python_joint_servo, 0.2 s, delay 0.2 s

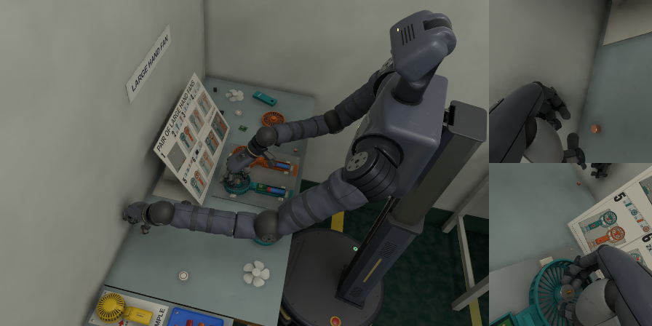R joints 25 7 -51 93 19 -66 9, 474 72 32, 0 0 -100, 71 70 0, 20, tips 14 28 124, 24 62 125, 5 63 124, -11 43 56, -22 42 51. L joints 35 15 12 58 26 -56 -60, 688 401 48, 21 27 -94, -86 50 -5, 11, tips 18 -28 106, 18 -65 108, 6 -43 74, -10 -40 66, -21 -39 60. Torso joints 751. Base. Camera 159 880 1169, 22 -61 -76, -91 -40 6
right.servo_j([0.432, 0.130, -0.893, 1.621, 0.334, -1.149, 0.152])
right.gripper.move(0.020)
right.move_thumb(0.014, 0.028, 0.124)
right.move_index(0.024, 0.062, 0.125)
right.move_middle(0.005, 0.063, 0.124)
right.move_ring(-0.011, 0.043, 0.056)
right.move_little(-0.022, 0.042, 0.051)
left.servo_j([0.615, 0.263, 0.214, 1.004, 0.458, -0.980, -1.055])
left.gripper.move(0.011)
left.move_thumb(0.018, -0.028, 0.106)
left.move_index(0.018, -0.065, 0.108)
left.move_middle(0.006, -0.043, 0.074)
left.move_ring(-0.010, -0.040, 0.066)
left.move_little(-0.021, -0.039, 0.060)
torso.move(0.751)
base.move(0.000, 0.000, 0.000)

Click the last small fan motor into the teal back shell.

right.servo_j([0.420, 0.161, -0.884, 1.698, 0.341, -1.194, 0.163])
right.gripper.move(0.024)
right.move_thumb(0.014, 0.026, 0.124)
right.move_index(0.024, 0.066, 0.125)
right.move_middle(0.005, 0.065, 0.124)
right.move_ring(-0.011, 0.042, 0.058)
right.move_little(-0.022, 0.041, 0.054)
left.move_middle(0.006, -0.043, 0.073)
left.move_little(-0.021, -0.039, 0.059)
